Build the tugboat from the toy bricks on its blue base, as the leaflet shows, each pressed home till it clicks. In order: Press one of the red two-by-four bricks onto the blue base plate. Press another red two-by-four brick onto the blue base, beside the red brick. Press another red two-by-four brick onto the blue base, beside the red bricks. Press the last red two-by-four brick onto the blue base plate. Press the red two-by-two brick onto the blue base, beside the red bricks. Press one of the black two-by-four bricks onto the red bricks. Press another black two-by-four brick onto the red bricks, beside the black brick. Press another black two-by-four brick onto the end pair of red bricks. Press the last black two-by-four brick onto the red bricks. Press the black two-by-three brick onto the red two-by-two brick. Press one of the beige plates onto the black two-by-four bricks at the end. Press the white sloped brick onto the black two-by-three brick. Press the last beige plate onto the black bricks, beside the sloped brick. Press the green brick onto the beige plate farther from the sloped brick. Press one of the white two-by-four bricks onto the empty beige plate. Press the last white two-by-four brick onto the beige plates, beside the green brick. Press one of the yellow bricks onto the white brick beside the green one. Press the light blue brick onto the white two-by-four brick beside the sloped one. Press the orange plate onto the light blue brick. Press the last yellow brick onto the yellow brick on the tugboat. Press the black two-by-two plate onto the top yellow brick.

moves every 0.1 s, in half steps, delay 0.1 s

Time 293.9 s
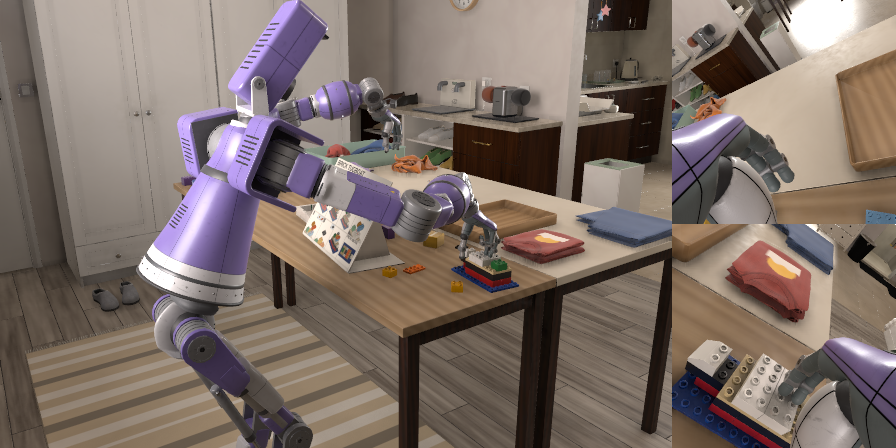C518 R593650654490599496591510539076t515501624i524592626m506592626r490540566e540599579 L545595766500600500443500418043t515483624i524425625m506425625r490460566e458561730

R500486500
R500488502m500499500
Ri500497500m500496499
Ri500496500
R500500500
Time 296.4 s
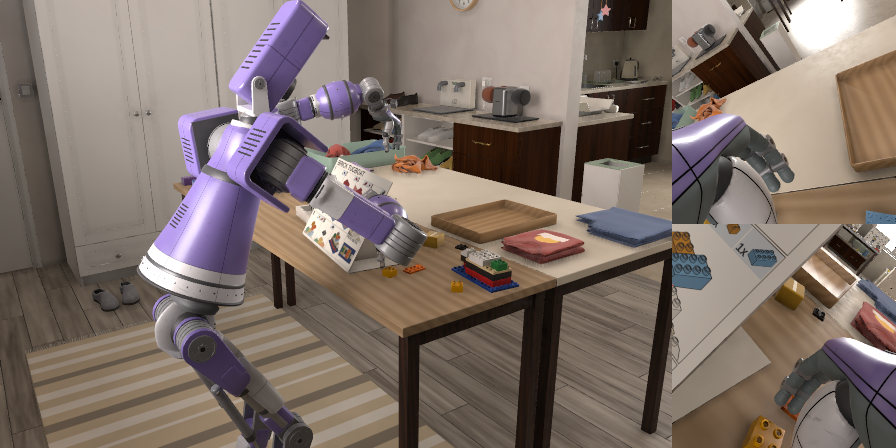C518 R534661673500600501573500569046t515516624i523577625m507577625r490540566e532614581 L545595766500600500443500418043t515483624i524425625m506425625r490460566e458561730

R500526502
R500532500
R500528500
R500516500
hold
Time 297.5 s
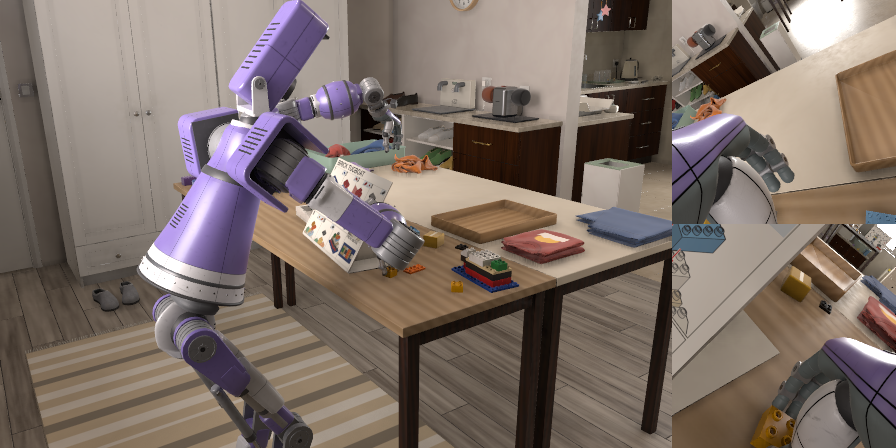C518 R534667673500600501573500569028t515525625i524568626m507568626r490540566e530616581 L545595766500600500443500418043t515483624i524425625m506425625r490460566e458561730

Rt502521493i499493497m499492496r500500497
R500498500t504534486i498486495m499486493
R500482500t504534486i498484495m499484493r500500497e509488502
R502458500t503534486i498480494m499481492r500500497e515478503
R516436497500504500500r500500497
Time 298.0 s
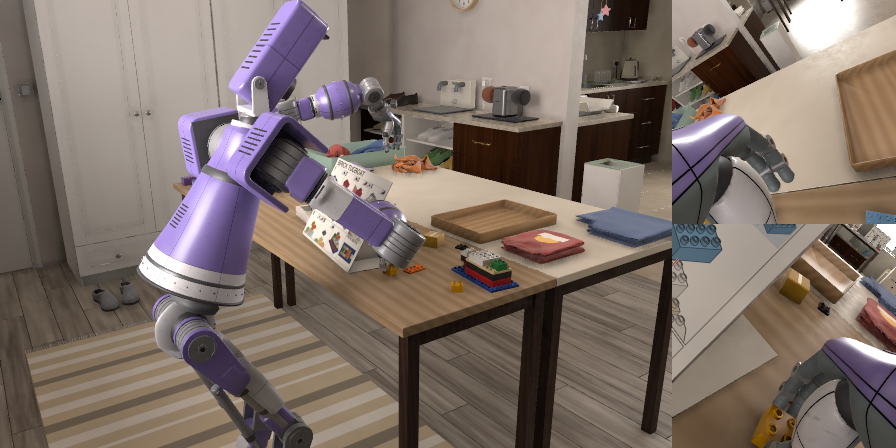C518 R534663673500600501573500569025t515528624i523569625m506568625r490540562e532614581 L545595766500600500443500418043t515483624i524425625m506425625r490460566e458561730

R535424493500508500500r500500497
R571426485500512500500t504533486i498482495r500501497
R598446480498516500500t504532487i498483495m500483493
R616464476498518500500t503530488i498484495m500484494r500501498e521462483
R625474474500518500500t503529489r500501498e519464484
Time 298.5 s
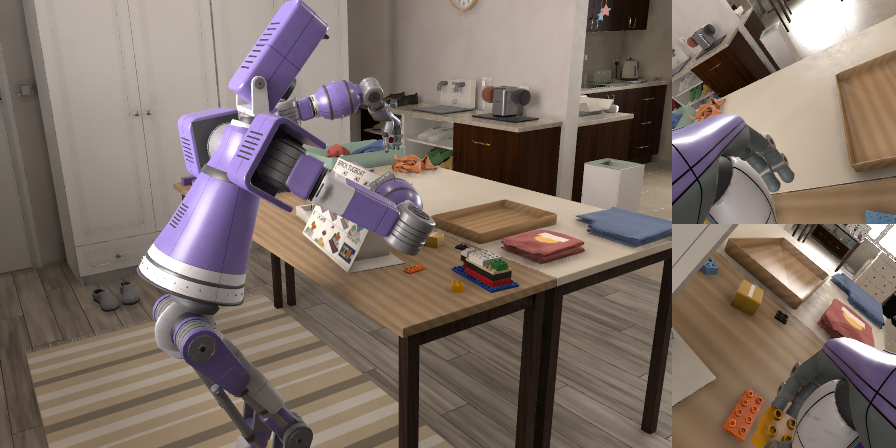C518 R554647669500600500580500560025t515527624i524568625m507568625r490541558e537605578 L545595766500600500443500418043t515483624i524425625m506425625r490460566e458561730

R623480475502518500500t503528489i498485495m499485494e514470489
R625480474502518500500t503527490i498486496r500501499
R625482474500518500500r500501499
R623484475500518498500m498486494
R616490476502516498500
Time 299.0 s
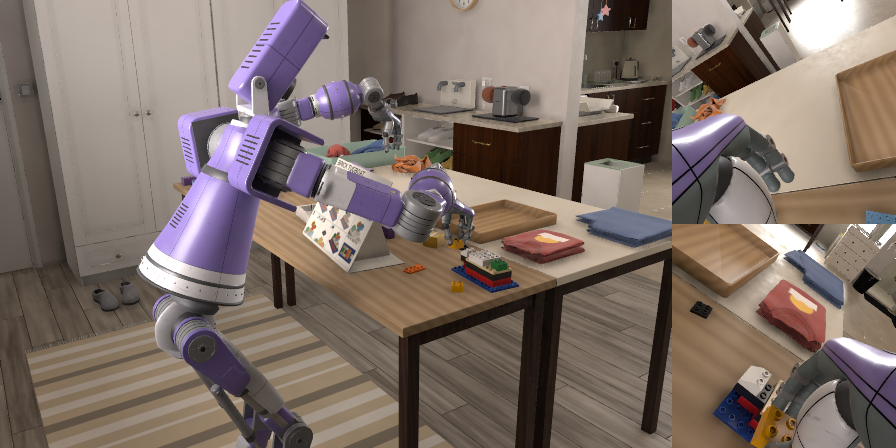C518 R587642662499600500589501546026t515527624i524568625m507568625r490543556e541598579 L545595766500600500443500418043t515483624i524425625m506425625r490460566e458561730

R598502480500512498500
R571518485500508498500
R539530492500504498500
R514526497
hold
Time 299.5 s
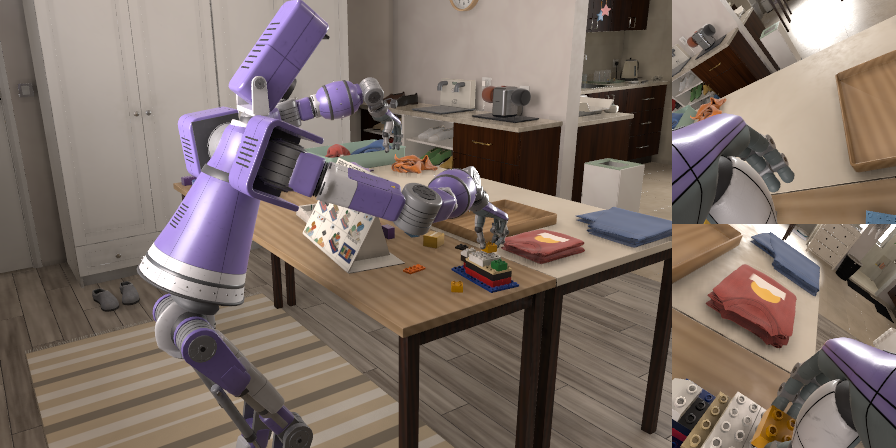C518 R603646658499600500592500540026t515527624i523568625m506568625r490543556e541597584 L545595766500600500443500418043t515483624i524425625m506425625r490460566e458561730

hold
hold
hold
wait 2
R498502500502498502500
R498504498504498501500
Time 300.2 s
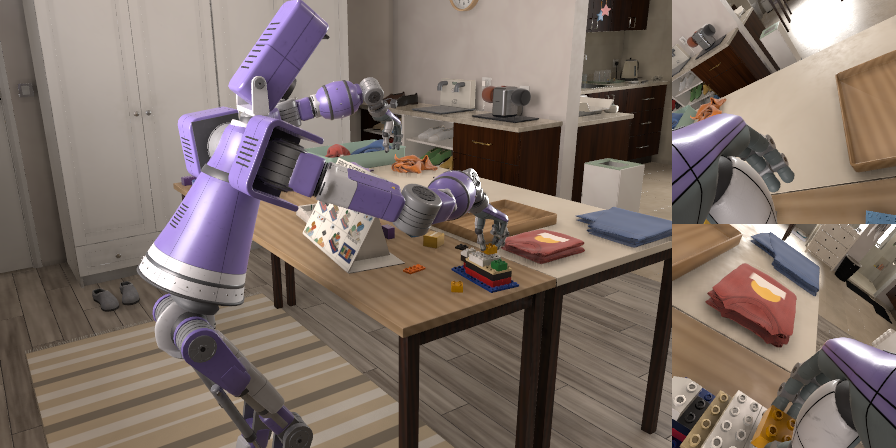C518 R603647659500600501591500540026t515527624i523568625m506568625r490543556e541597584 L545595766500600500443500418043t515483624i524425625m506425625r490460566e458561730

R498506498
R500506500
R500506500t502528490i498485496m500486495
R500508500
R500508500
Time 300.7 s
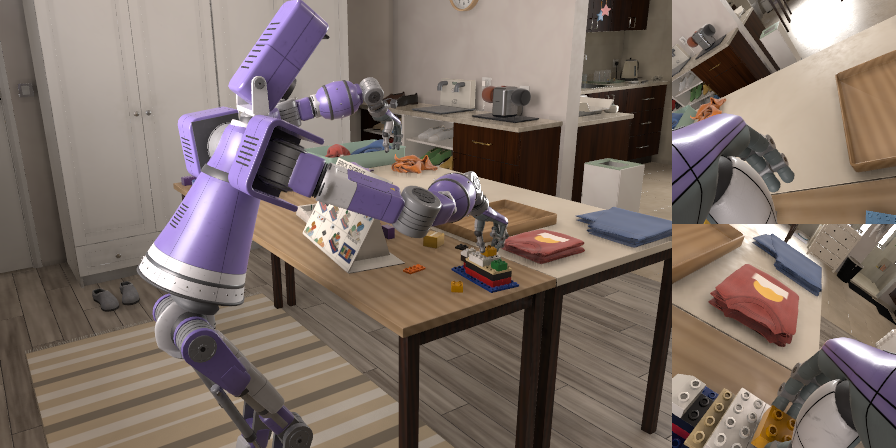C518 R603649658499600502591500541026t515527624i523568625m506568625r490543556e540598583 L545595766500600500443500418043t515483624i524425625m506425625r490460566e458561730

R500508500
R500512500500498502500
R500516500t502527491
R500520500498500502500
R500522500
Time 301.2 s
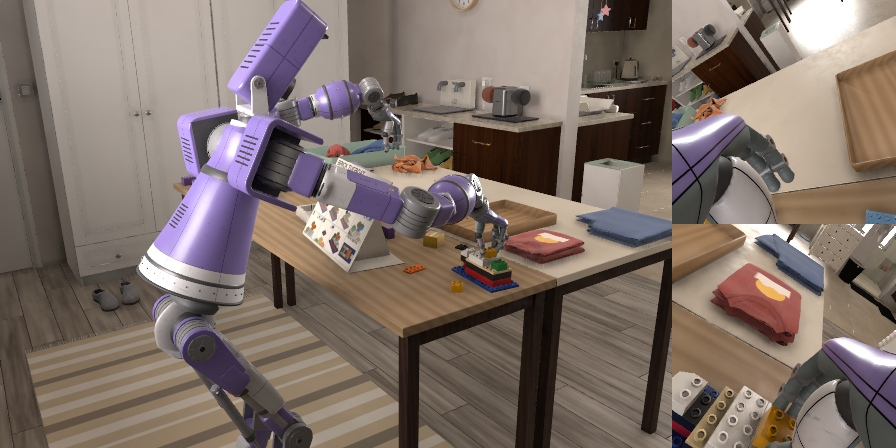C518 R603650659499600503591500541026t514527624i523568625m506567625r490543556e540599584 L545595766500600500443500418043t515483624i524425625m506425625r490460566e458561730

hold
hold
R498512498t503529490m500488496
R498508498500500500500
R498506500
R498504500
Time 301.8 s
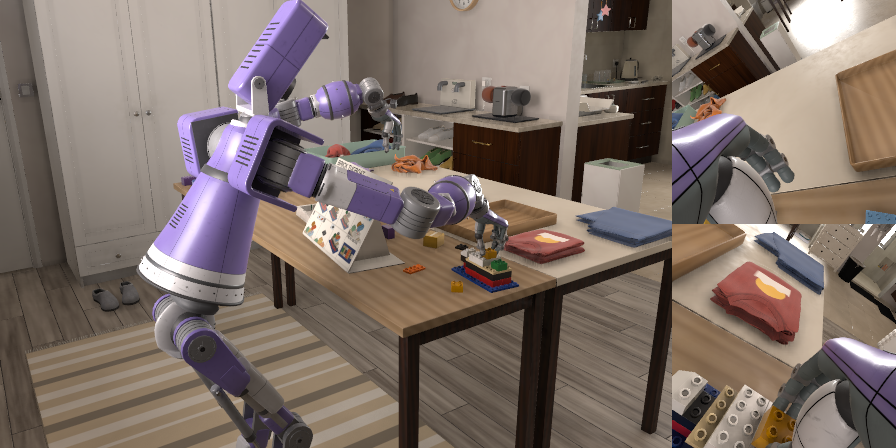C518 R603650659499600503591499541026t514526624i523567625m506567625r490543556e540599583 L545595766500600500443500418043t515483624i524425625m506425625r490460566e458561730

Re502494500
hold
hold
hold
Rt501515496i500493498m500493498
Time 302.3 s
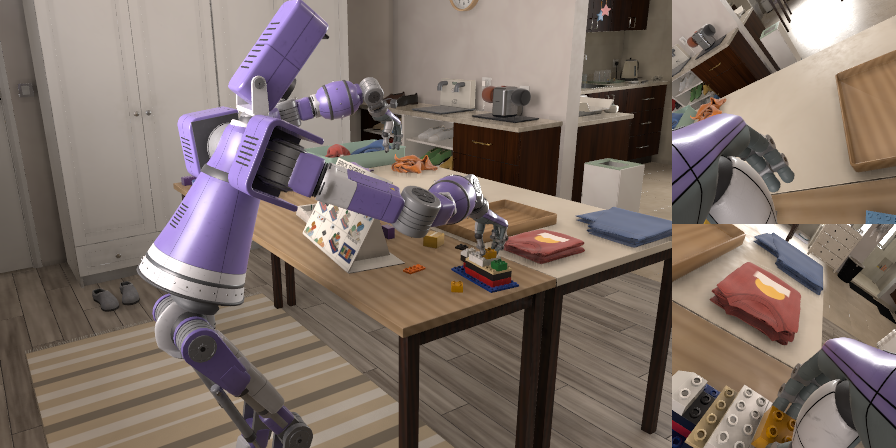C518 R603650658499600503591500541027t514526624i523568625m506568625r490543556e540598583 L545595766500600500443500418043t515483624i524425625m506425625r490460566e458561730

R500502500t500499500i500499500m500499500
Ri500501500m500501500
R498498500t500499500i499502500m500502500
R496482501t500499500i500502500m500502500
R491466504500496500500t500498500i500502500m500502500
R463466520500482498500t500492500i500507500m500507500r500499504
R434482534498466498500t500493500i501506500m500506500r500498506
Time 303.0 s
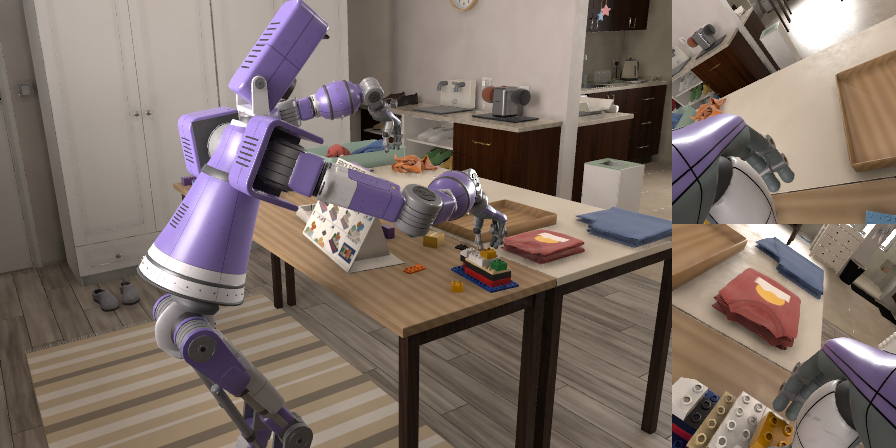C518 R599645660500600502589499546036t514522624i523572626m506572626r490543557e541597582 L545595766500600500443500418043t515483624i524425625m506425625r490460566e458561730

R413504544498454500500t501496500r500497507
R406518548498446500500r500499505
R404528548498444500500r500500504e495512497
R412528547500448500500e497510505
R430522537500460500500
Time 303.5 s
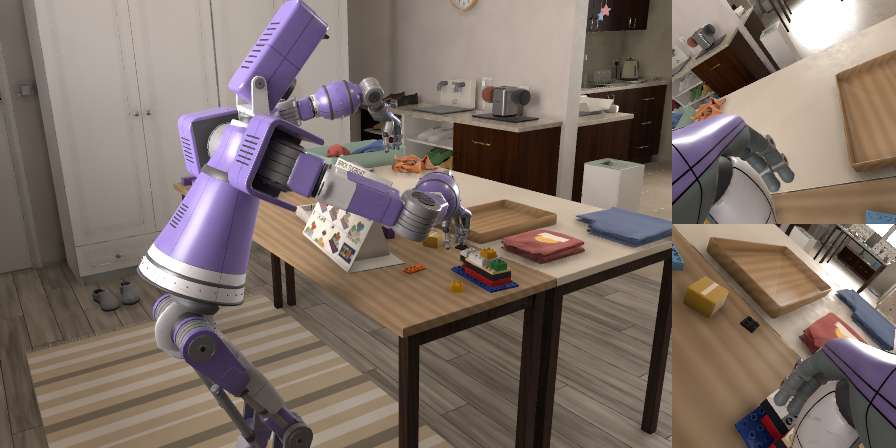C518 R576649672500600500559500581044t515518624i524576626m506576626r490540565e540600580 L545595766500600500443500418043t515483624i524425625m506425625r490460566e458561730

R448516527500474500500r500500501
R471510516500488502500
hold
hold
R502500498500500500500
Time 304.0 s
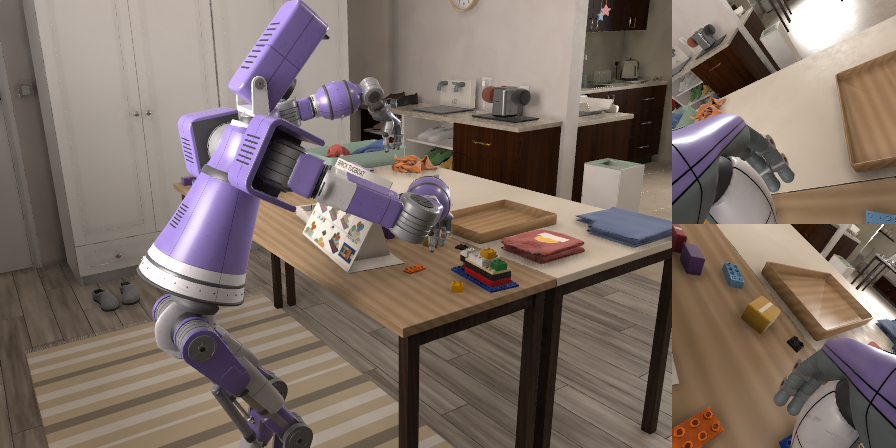C518 R568651676500600500549500587044t515518624i524576626m506576626r490540566e539601582 L545595766500600500443500418043t515483624i524425625m506425625r490460566e458561730

hold
B506500503
B517501509
B530503515
B542505521
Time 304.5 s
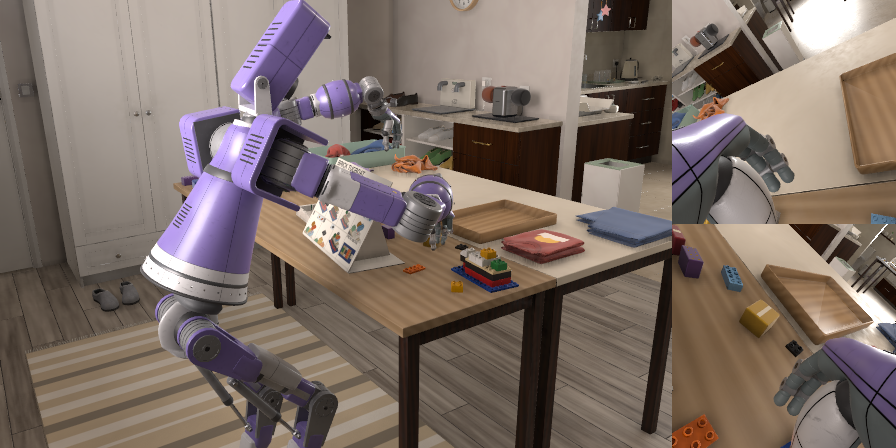C518 R572650682500600501547499588044t515518624i524576626m506576626r490540566e545601588 L546594771500600500445500416043t515483624i524425625m506425625r490460566e460561735

B551506526
B557506530
B562507533
B565507534
B565507534
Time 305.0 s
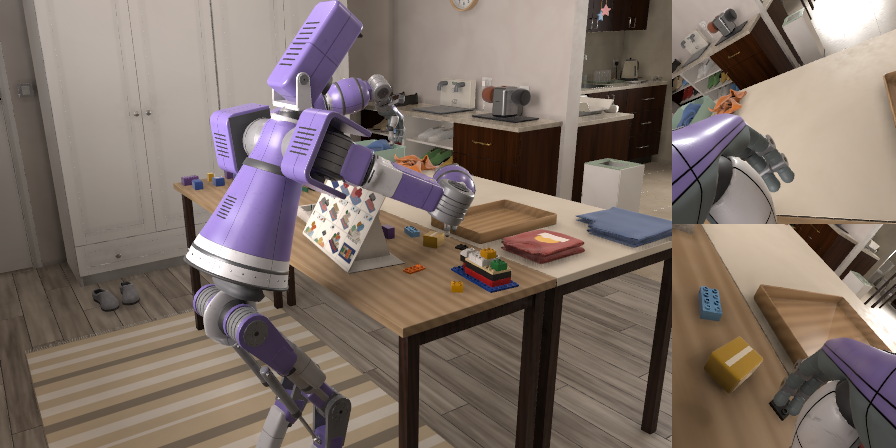C518 R588651717500600500537500593044t515518624i524576626m507576626r490540566e571601620 L552594803500600500455500411043t515483624i524425625m506425625r490460566e471561756

B563507533
B558507530
B551506526
B541504521
B530503516
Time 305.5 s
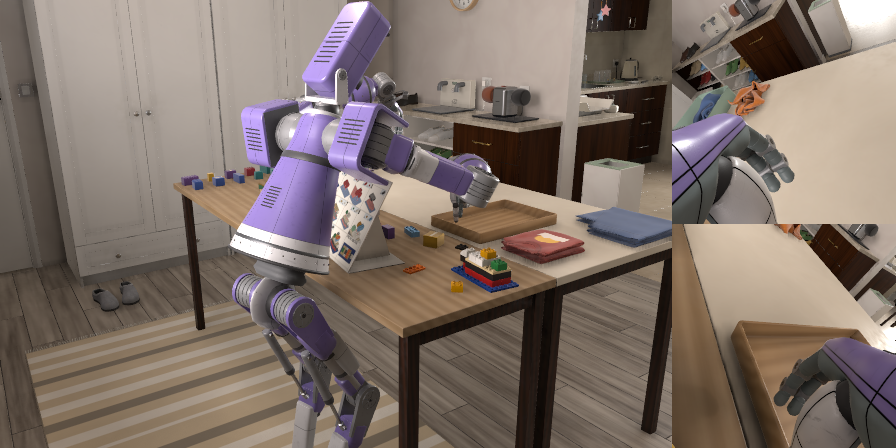C518 R599651752500600500527500596044t515518624i524576626m507576626r490540566e593601653 L555595834500600499464499407043t515483624i524425625m506425625r490460566e479561778

B518502510
hold
hold
hold
hold
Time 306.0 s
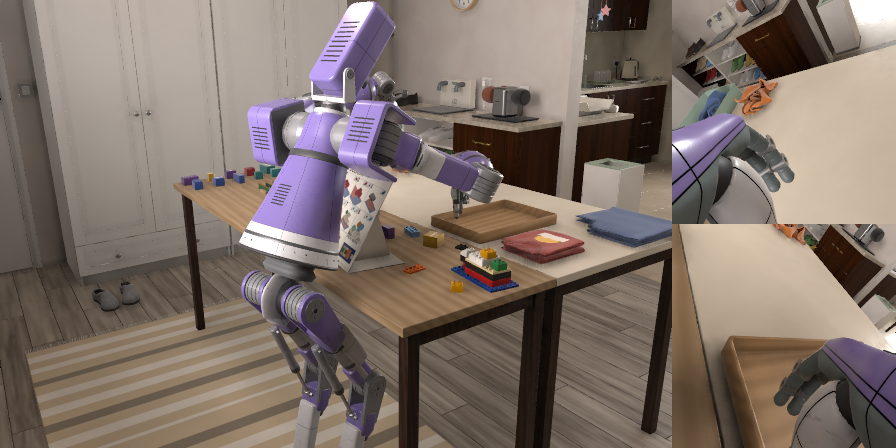C518 R600651757500600500525500597044t515518624i524576626m507576626r490540566e596601658 L554594837500600500466500406043t515483624i524425625m506425625r490460566e480561781

hold
hold
hold
hold
hold
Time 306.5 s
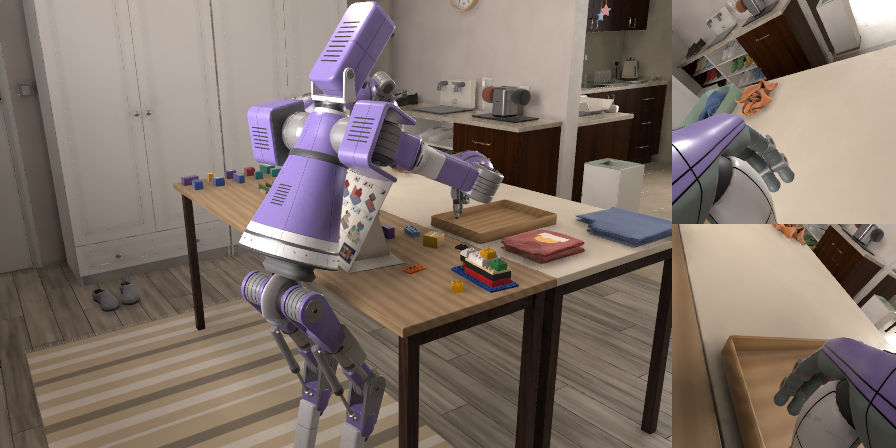C518 R600651757500600500525500597044t515518624i524576626m507576626r490540566e596601658 L555595838500600500466500406043t515483624i524425625m506425625r490460566e480561781

R480500504500494500500t500499500m500501500
R459502510500488500500t500494500i500506500m500506500
R434502516500478500500t500488500i500512500m500512500
R416504519500468500500t500484500i500516500m500515500
R397504523500458500500
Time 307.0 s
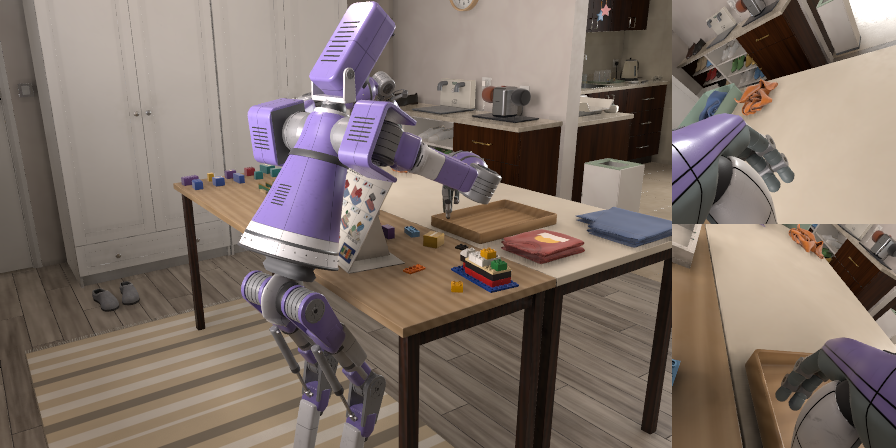C518 R588651760500600500510500600066t515507625i524588626m507588626r490540566e594603661 L555595838500600500466500406043t515483624i524425625m506425625r490460566e480561781

R387508527500452500500
R393518526500454500500
R410530520500460500500e477508539
R445540511500474500500
R476542505500486500500
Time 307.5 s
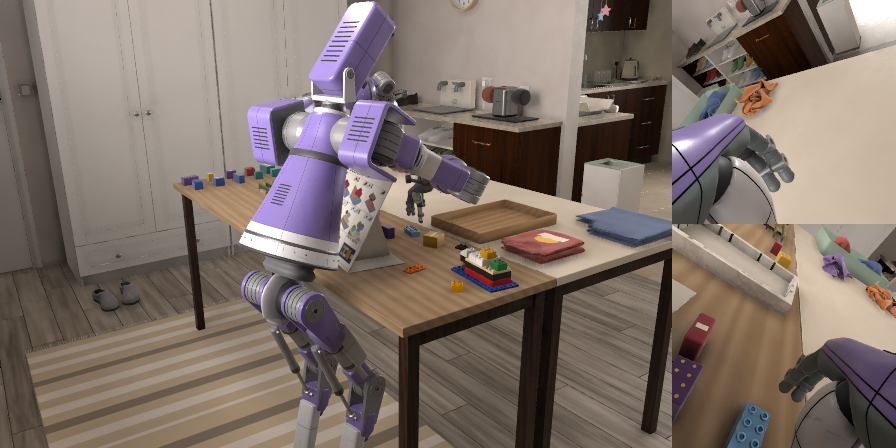C518 R564657766501600500474500596078t515500624i524594626m507593626r490540566e589605671 L555595838500600500466500406043t515483624i524425625m506425625r490460566e480561781

R492530502
R500510500
hold
hold
R500514500
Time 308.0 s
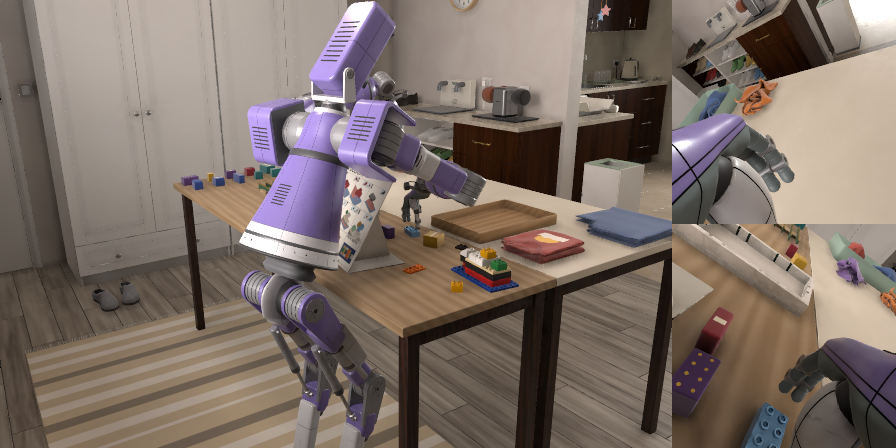C518 R563661766500600500471500596078t515500624i524594626m507593626r490540566e587607671 L555595838500600500466500406043t515483624i524425625m506425625r490460566e480561781

R500528500
R500534500
R500528500
R500518500
hold
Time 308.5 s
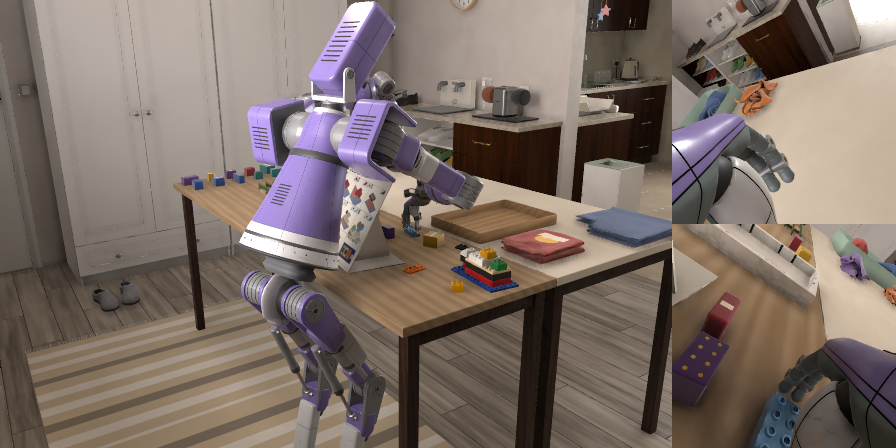C518 R563668766500600500471500596078t515500624i524594626m507593626r490540566e585610671 L555595838500600500466500406043t515483624i524425625m506425625r490460566e480561781

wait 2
Rt500505500i500496500m500495500
Rt500511500i500490500m500489500
Rt500512500i500489500m500488500
Rt500510500i500490500m500495500
Rt500498500i500501500m500500499
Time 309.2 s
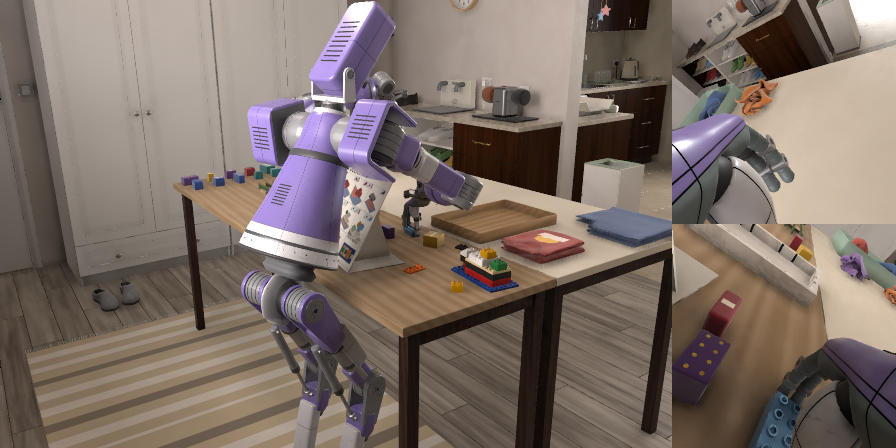C518 R563668766500600500471500596061t515508624i524584626m507584626r490540566e585610671 L555595838500600500466500406043t515483624i524425625m506425625r490460566e480561781

Rt501513499i499495499m500493498r500500499
Rt502529496i499488499m499485497r500500497
Rt503540491i499481498m499480496
R500490500r500500497
R500470500t502539490i499480497m500479495r500500497
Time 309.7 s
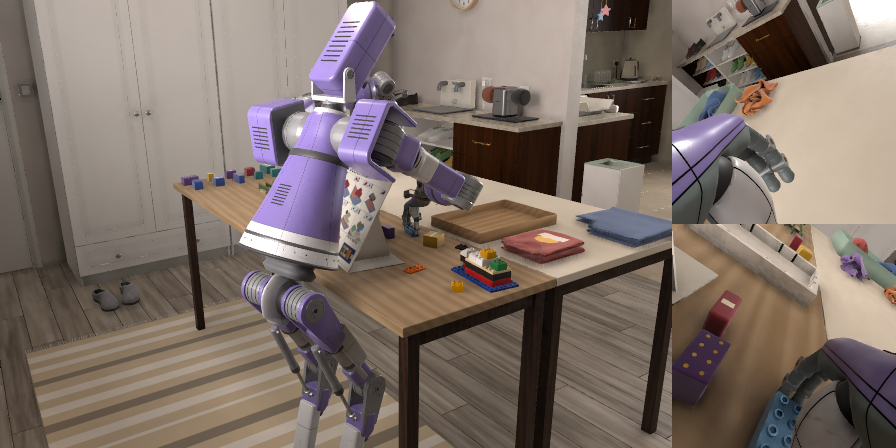C518 R563668766500600500471500596058t515510624i524583625m506583625r490541563e586610671 L555595838500600500466500406043t515483624i524425625m506425625r490460566e480561781

R507448494500506500500t502537491m500480495
R518428486500516500500t502534493i498482498m499481496r500500497
R538426468500530500500t502530495i498485499m499484497
R564436446498544500500t501526496i499487499m499486497r500501497
R584458430498550502500t501522497i500489499m500488498r500501497e539480423
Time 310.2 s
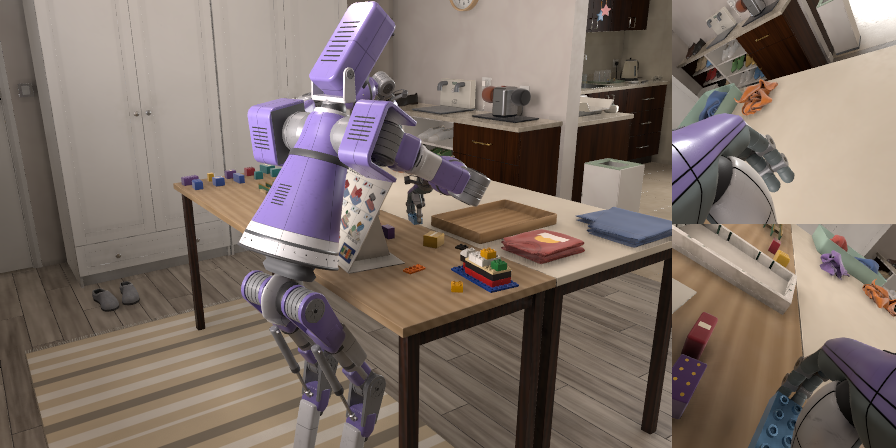C518 R568652761501600500487500599058t515510625i523583626m506583625r490541559e592605663 L555595838500600500466500406043t515483624i524425625m506425625r490460566e480561781

R594472421500554500500t501520498i500490499m500489498
R596480421500552500500t501519498r500501499
R594482421498552500500t501523497i499489499m500487498r500501499
R594484421498552500500t502528495i499487498m499486497r500501499
R594486421500552500500t502531494i499486498m499484496e510480431
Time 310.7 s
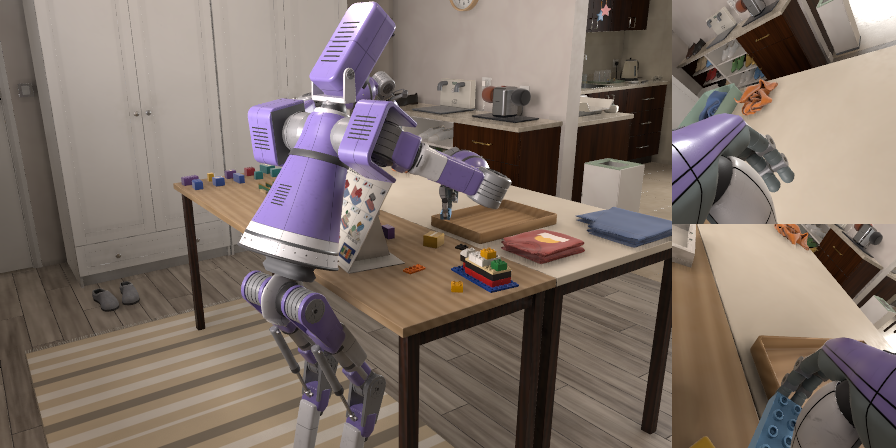C518 R593645740500600500535500594058t515509624i524582626m507582625r490542556e599601641 L555595838500600500466500406043t515483624i524425625m506425625r490460566e480561781

R591486424500550500500t502532494e508476437
R584486430498546500500t502531495
R571488440498536498500t502529495m500485497
R554492454498522498500
R533492473500510500500t501527496i499488499m500486497
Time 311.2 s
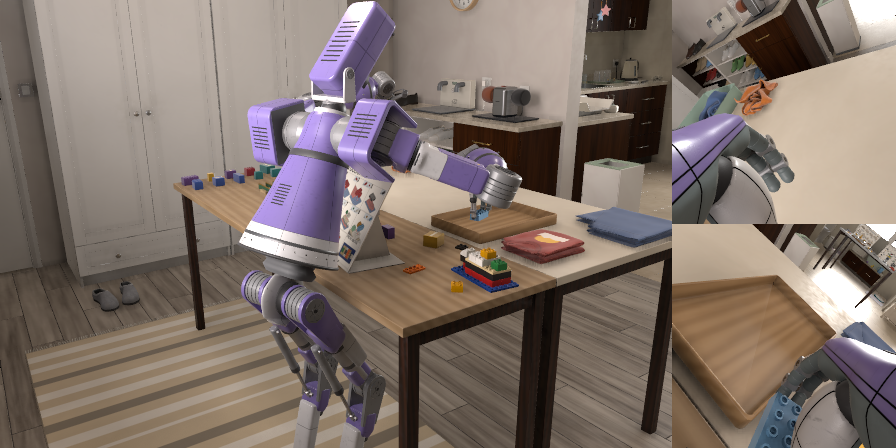C518 R615642722500600500568500573058t515510624i524582625m506582625r490543556e600596627 L555595838500600500466500406043t515483624i524425625m506425625r490460566e480561781

Rt501526496m499487497
R504500497t501525496i499489499
hold
hold
B497502495
B489509482
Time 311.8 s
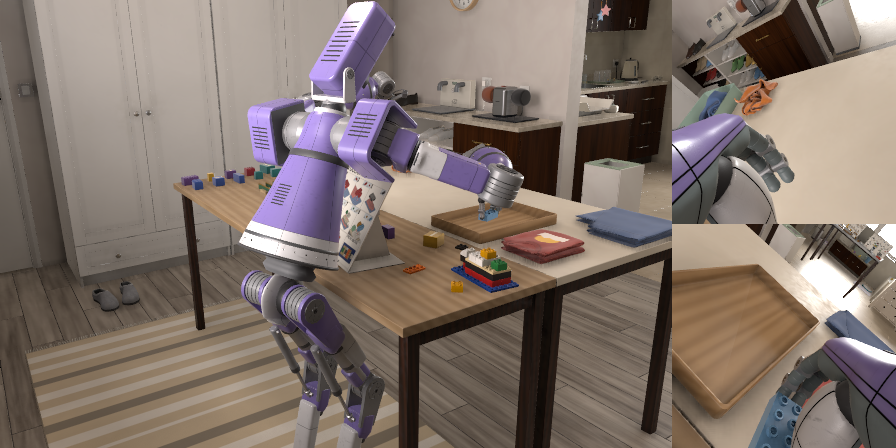C518 R618641720500600500570500571058t515509624i524583625m506582625r490543556e599596625 L555595838500600500466500406043t515483624i524425625m506425625r490460566e480561781

Rt502526496i499488499 B479518464
B471526448
B467530439
B466530439
B470527447
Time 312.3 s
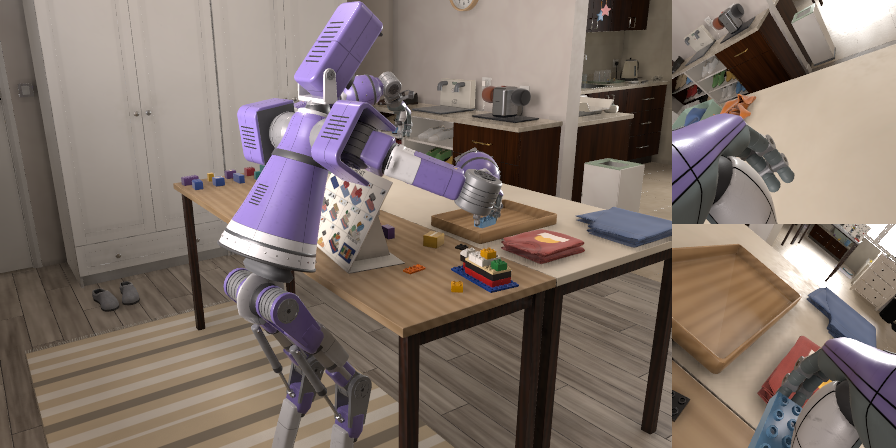C518 R608641696500600500581500559058t515509624i523583625m506582625r490543556e571596605 L565595823500600500451500413043t515483624i524425625m506425625r490460566e482561779

B478520460
B490509480
hold
hold
hold
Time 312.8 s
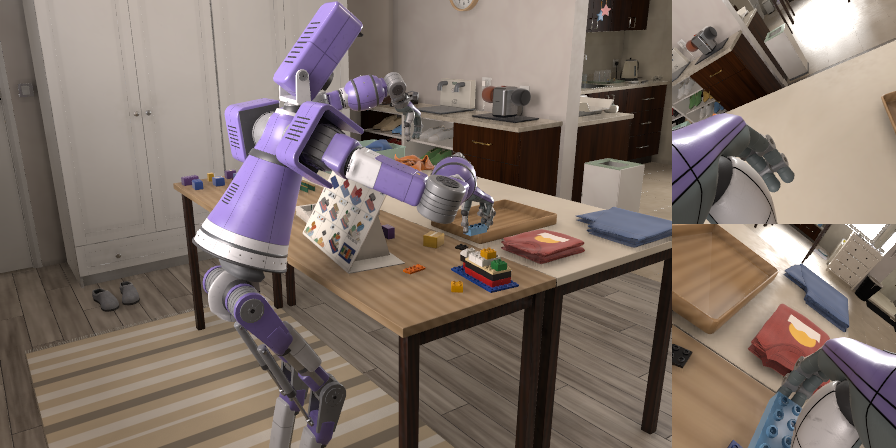C518 R600641683500600500586500551058t515509624i523583625m506582625r490543556e559596598 L570595814500600500443500418043t515483624i524425625m506425625r490460566e483561779

hold
Rt500527496
hold
hold
R500496480500504500500
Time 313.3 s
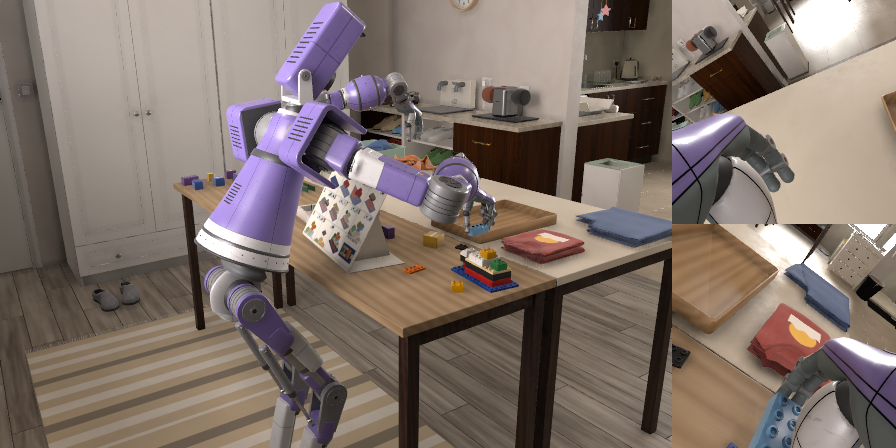C518 R601641684500600500586500551058t514510624i523583625m506582625r490543556e559596598 L570595814500600500443500418043t515483624i524425625m506425625r490460566e483561779

R499490455500508500500
R498488431500512500500
R498494419500516500500
R499514435500514500500
R500530461498508500500
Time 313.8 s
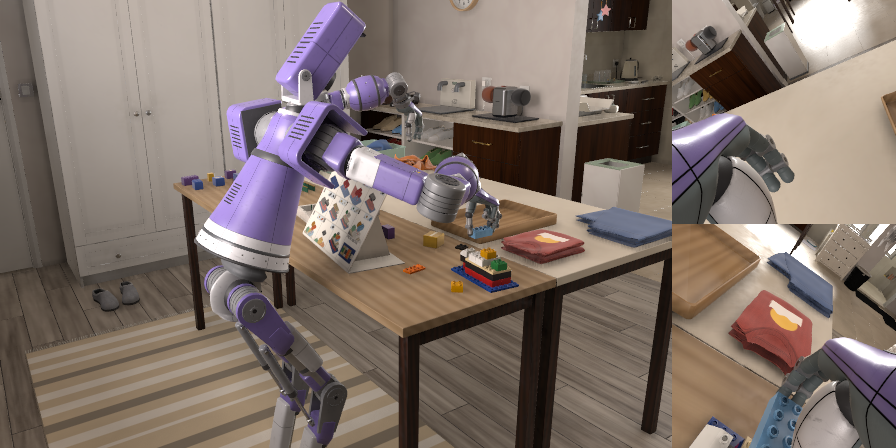C518 R600640669500600500591500542058t514510624i523583625m506582625r490543556e554591585 L570595814500600500443500418043t515483624i524425625m506425625r490460566e483561779

R499526486
hold
hold
Rt502526496m500486498
hold
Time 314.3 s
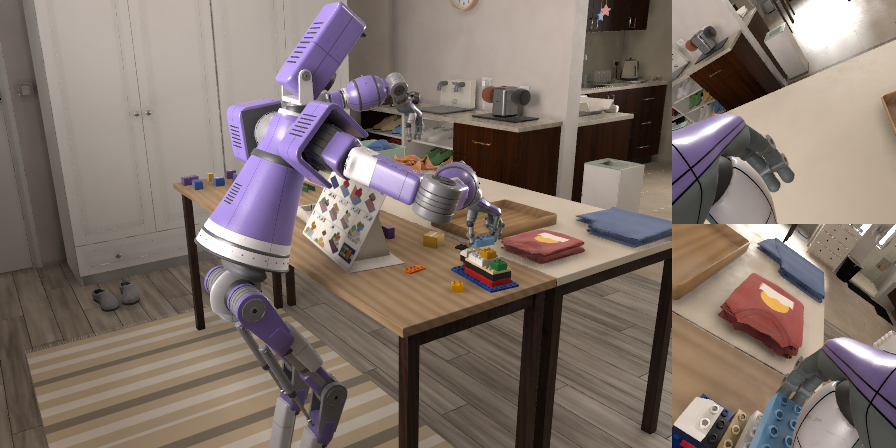C518 R600644666500600500592500540058t514510624i523583625m506582625r490543556e553591584 L570595814500600500443500418043t515483624i524425625m506425625r490460566e483561779

hold
hold
hold
R498502502500502498500
R497504505498502498500
R496506503498500498500
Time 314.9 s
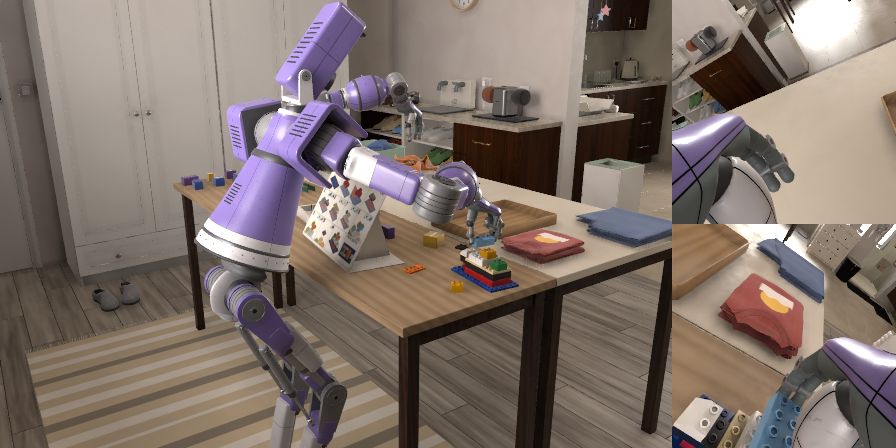C518 R600644666501600499592500540058t514510624i524583625m506582626r490543556e553592585 L570595814500600500443500418043t515483624i524425625m506425625r490460566e483561779

R500506500t503525496m500487497
R500514500
R500518500
R502518498
R502514498
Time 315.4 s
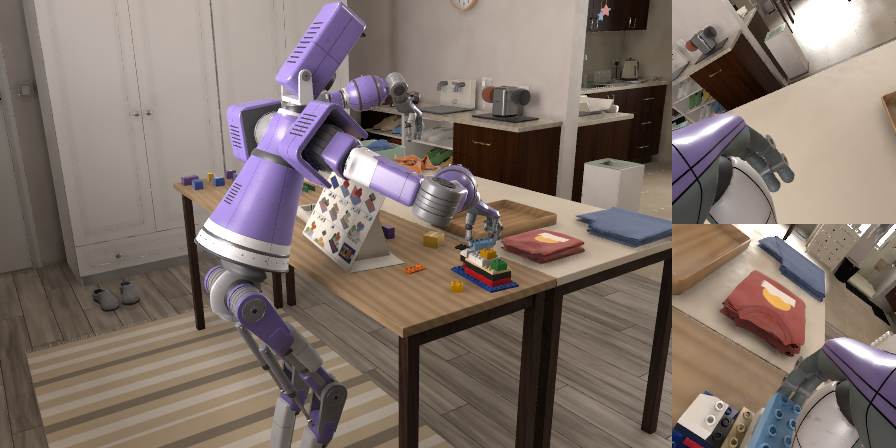C518 R600647666501600498592500540058t516509624i524583625m507582626r490543556e553593585 L570595814500600500443500418043t515483624i524425625m506425625r490460566e483561779

R500512498
R500508500t501525497i499489499
R500508500
R500508500498500502500
R502508500496500509500
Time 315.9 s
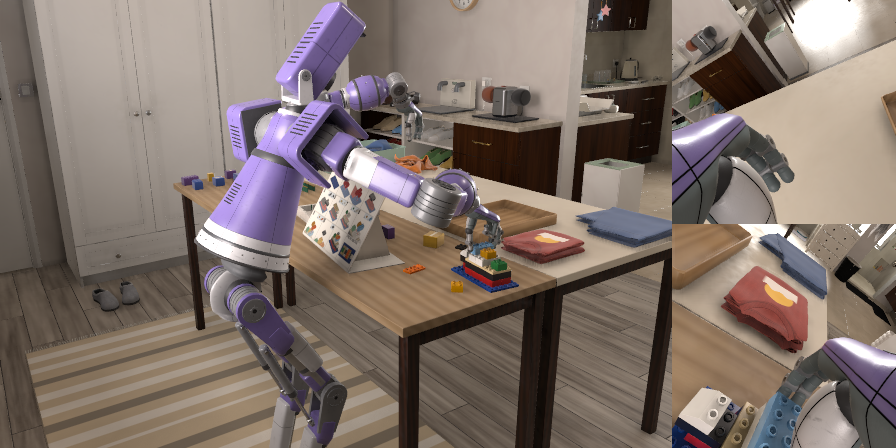C518 R600650666501600498592500540058t516509624i524583625m507582625r490543556e553594585 L570595814500600500443500418043t515483624i524425625m506425625r490460566e483561779

R502512502495500513500
R502516502494500511500t501528496i499488499
R500516500t502530495i499488499m500487498
R497518496501500496500t502531495i499488499m500486498
R495518497505500487500
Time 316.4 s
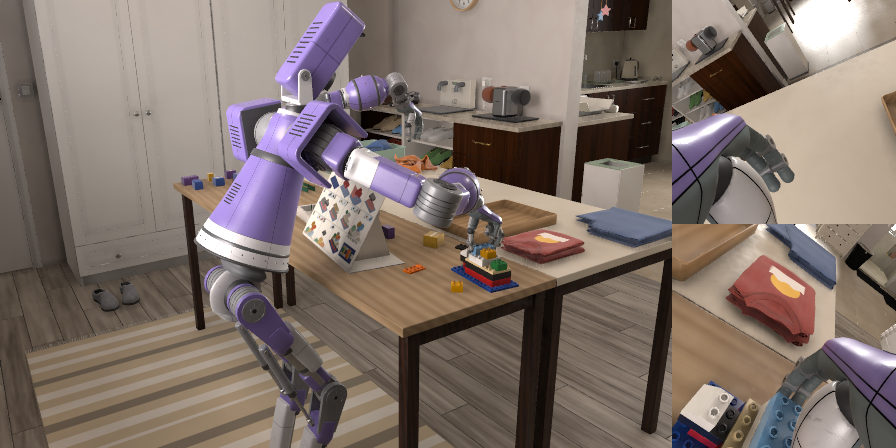C518 R600650666495600495592506540058t514509624i523582625m507581625r490543556e553594587 L570595814500600500443500418043t515483624i524425625m506425625r490460566e483561779

R495512497504500491500
R498506498502500498500t503530495
hold
Rt503528496m499486497
hold
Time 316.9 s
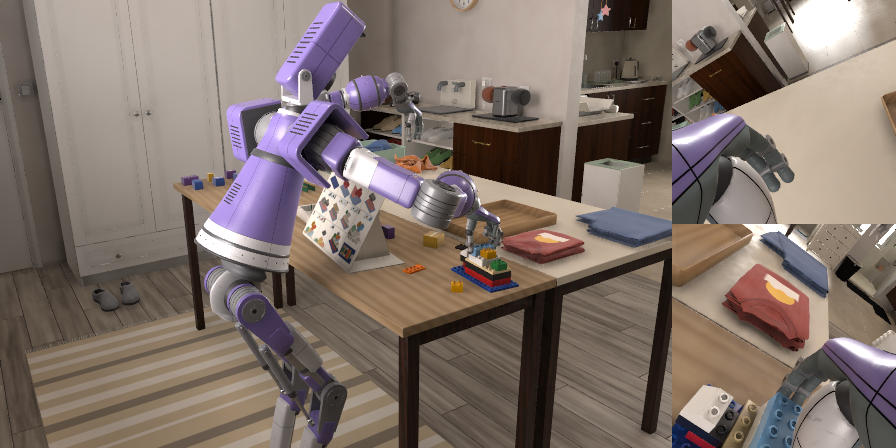C518 R600651666501600498592500540058t515509624i523582625m507582625r490543556e552594585 L570595814500600500443500418043t515483624i524425625m506425625r490460566e483561779

hold
R500506498t502521498i499491499m500490498
R500504498t501507500i500497500m500497500
R500500500t500499500i500501500m500501500
R500494500t500499500i500501500m500501500
R500478500t500499500i500502500m500502500
R498462498t500498500i500502500m500502500e505478493
R487464495501500504500t500495500i500505500m500505500r500499502
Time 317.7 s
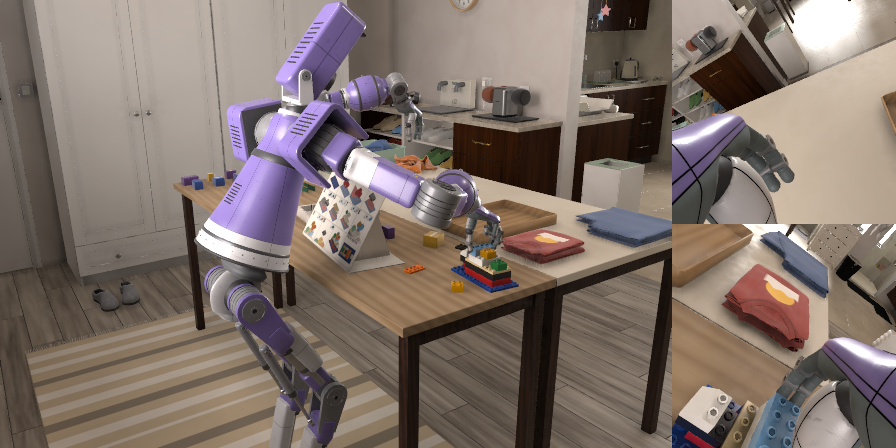C518 R600648666501600498592500540063t515507624i524585625m507585626r490543556e553592585 L570595814500600500443500418043t515483624i524425625m506425625r490460566e483561779

R473478487498500511500t500494500i500507500m500507500r500499505
R462490483497500515500r500499506
R458498482495500515500t500498500r500499506
R468504484496502511500r500499505
R482510491500502508500t500501500r500499504
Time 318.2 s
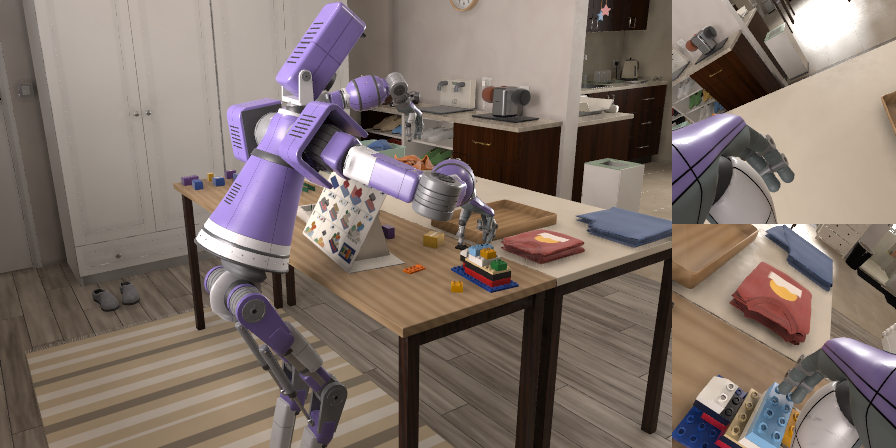C518 R591643662491600496591510540076t515501624i524592625m507592626r490541563e552589581 L570595814500600500443500418043t515483624i524425625m506425625r490460566e483561779

R493518495506500507500
R499524496509500506500
R502528498511502506500
R500536498507502507500m500503501
R498536498492500502500i501504500m500504501
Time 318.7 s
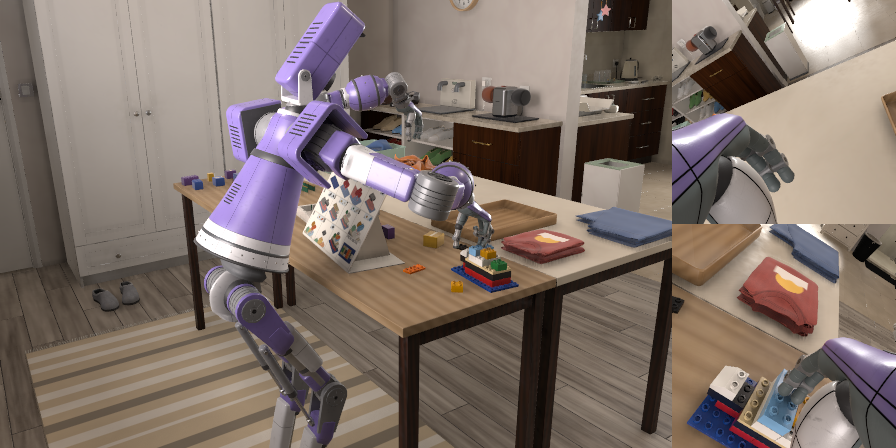C518 R590646662488599503591510539072t515502624i523588625m506589624r490540566e549588578 L569594814500600500443500418043t515483624i524425625m506425625r490460566e483561779

R496532501477498499500i501506500m500506502
R496522501480498502500i500507500m499507502
R498512498491498508500i501508500m500508502
R497504496498500511500i501508499
R497498496i501508499m500508501
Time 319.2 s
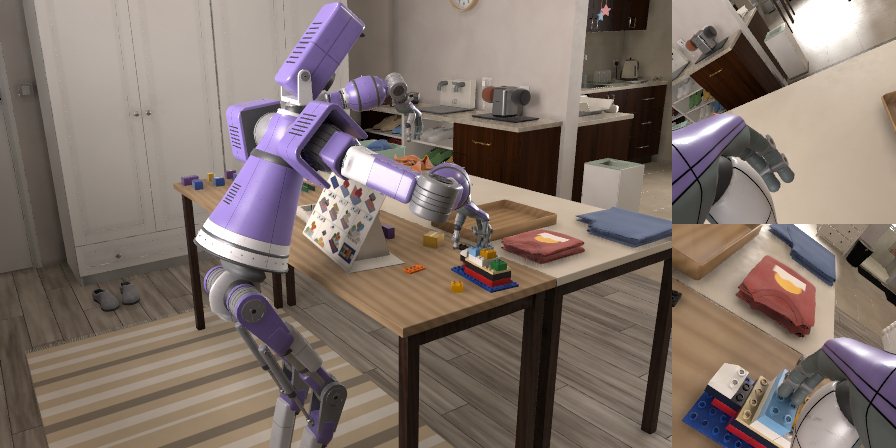C518 R590646662492600496591509540073t515502624i523590626m506590625r490540566e551589581 L570595814500600500443500418043t515483624i524425625m506425625r490460566e483561779

R498490498i501507499
R500482500
R502468500i500501500m500500499
R500460500i500496500m500496499
R500474500i499495501
